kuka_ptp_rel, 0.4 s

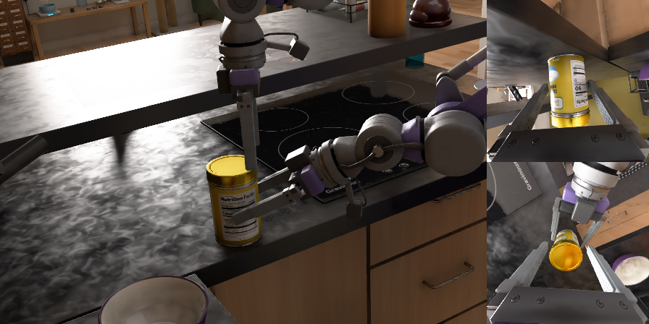R joints 18 15 84 2 82 14, 474 -332 154, 0 0 -100, 53 85 0, 80. L joints -45 28 123 -10 22 5, 489 -338 62, 65 -60 -47, 68 73 0, 80. Torso joints 284. Camera 882 464 546, -40 -82 -42, -88 48 -9

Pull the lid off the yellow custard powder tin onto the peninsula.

R: PTP_REL {A1 0.06, A2 0.51, A3 0.76, A4 0.01, A5 -0.01, A6 -0.06}
L: PTP_REL {A1 0.07, A2 3.41, A3 -2.01, A4 0.18, A5 -0.02, A6 -0.20}
